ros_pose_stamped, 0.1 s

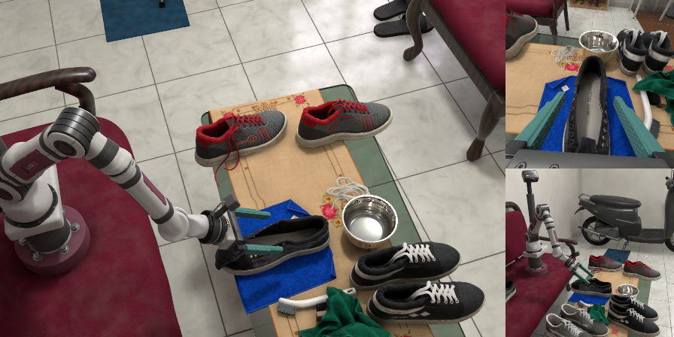R 490 -198 543, 81 -1 -58, -1 -100 0, 80. Camera 305 -814 1712, 14 56 -82, 96 -29 -3
pose: {position: {x: 0.4898, y: -0.1979, z: 0.5435}, orientation: {x: 0.890, y: -0.002, z: 0.456, w: 0.002}}
gripper: {position: 0.0800}

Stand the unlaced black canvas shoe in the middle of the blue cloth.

pose: {position: {x: 0.4729, y: -0.1977, z: 0.5865}, orientation: {x: 0.890, y: -0.002, z: 0.455, w: 0.001}}
